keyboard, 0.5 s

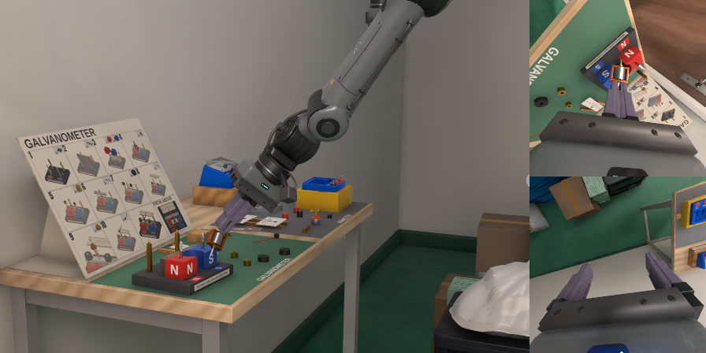R 362 25 2382, 0 100 0, -50 0 -87, 94. L -73 340 1365, -64 77 2, -73 -60 -33, 2. Base. Camera 452, 0 18 98, 100 -1 0

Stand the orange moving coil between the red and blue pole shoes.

L> a42 r26 s11 i35 q21 l5 x2
